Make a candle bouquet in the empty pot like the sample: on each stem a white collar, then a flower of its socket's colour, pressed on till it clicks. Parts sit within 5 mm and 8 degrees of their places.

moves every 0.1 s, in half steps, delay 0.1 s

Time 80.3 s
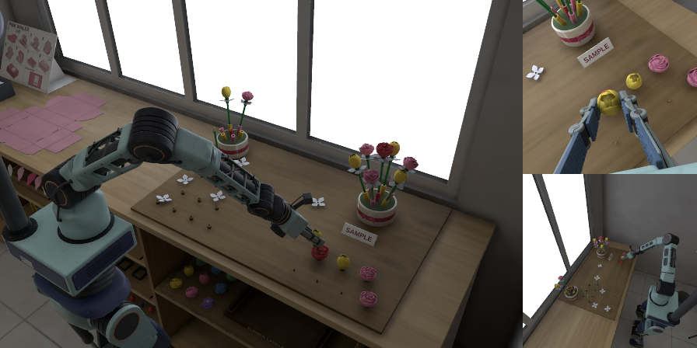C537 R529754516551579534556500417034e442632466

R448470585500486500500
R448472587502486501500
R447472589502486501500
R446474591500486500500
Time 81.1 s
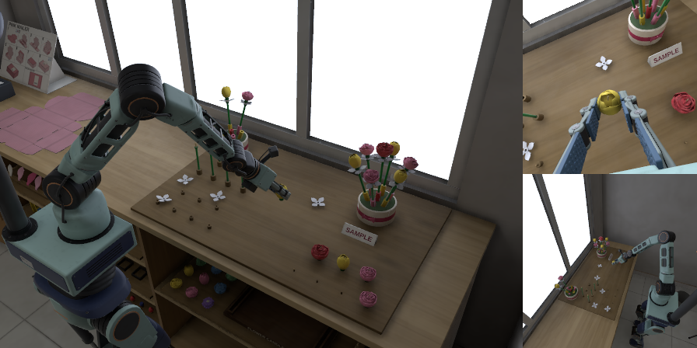C537 R506742555543579543572500430034e435618487

R447480589502488501500
R446480591502486501500
R444482590500486500500
R444484590500486500500
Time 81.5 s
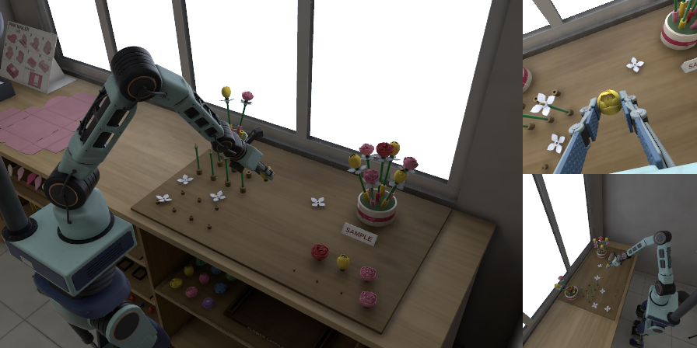C537 R494738574538579548578500438034e430614499

R447488589500486500500
R448492587502488501500
R448496585503488499500
R458506572501490498500
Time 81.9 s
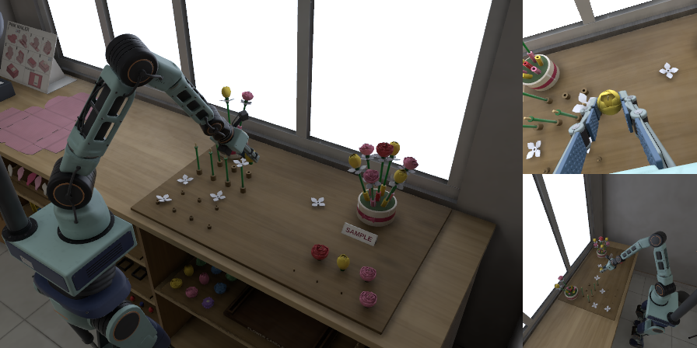C537 R481735593533579551584500445034e426613511

R469516554500492500500e503512537
R482520530e512514519
R494516511500498500500e514512508
R497510503
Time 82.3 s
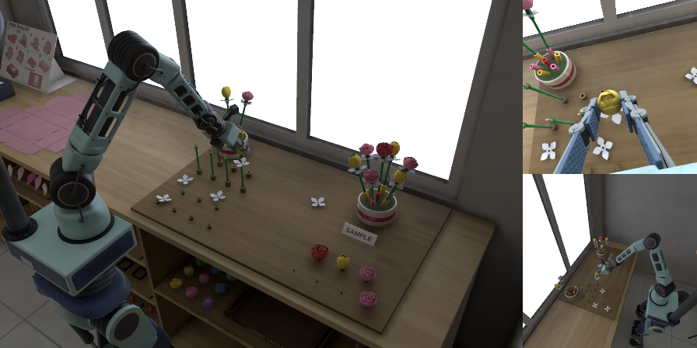C537 R476739603531579553586500450034e427616517

hold
hold
hold
R500502500
R501506498
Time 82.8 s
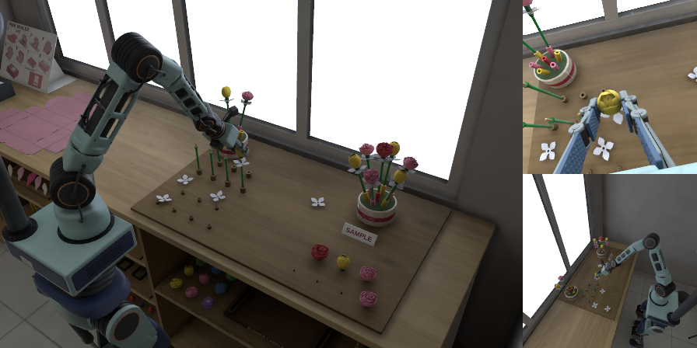C537 R475740603531579553587500450034e428616517

R501508498
R500510500
R500510500
R500512500
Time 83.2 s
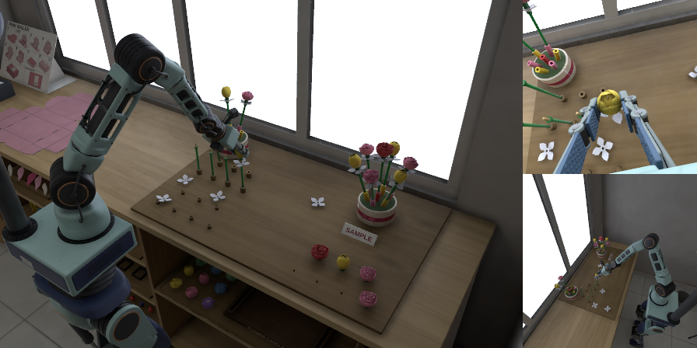C537 R475742603531579553587500450034e430617517

R500512500
R500510500
R500510500
R501512498
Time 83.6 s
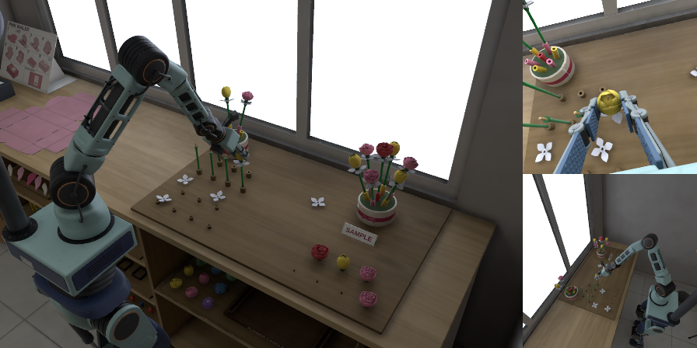C537 R475744603531579553587500450034e432619518

R501512498
R501512498
R498516499
R498520499497500501500
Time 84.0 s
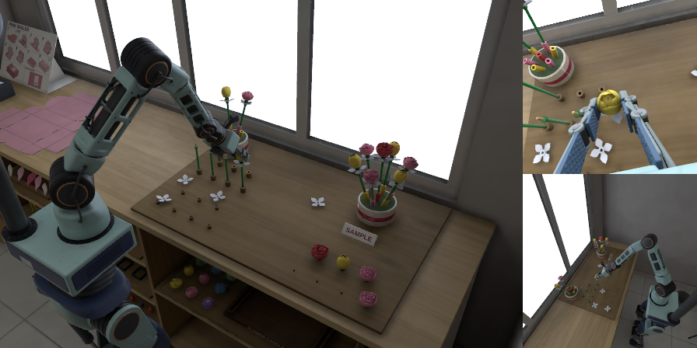C537 R475745603532578554587499450034e433620518

R499524497
R499530497
R502502501500500500500
R498502499497500503500
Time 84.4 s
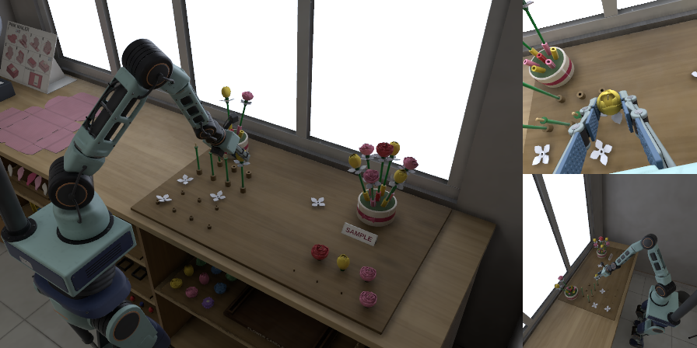C537 R476745603532578554587500450034e434620517

hold
hold
hold
hold
R499494497497500501500
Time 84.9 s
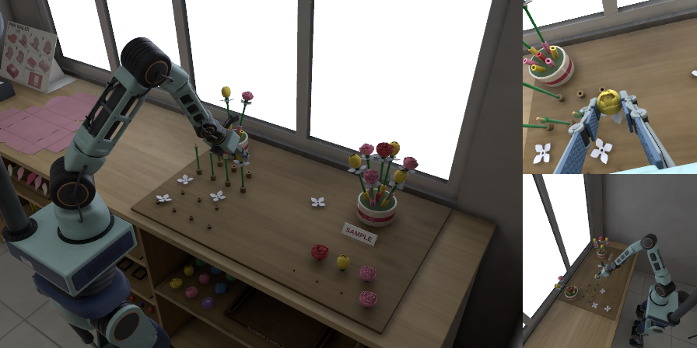C537 R475745604531579553587500450034e432620518

R499484497
R500466500
R501452503
R503442510499500502500
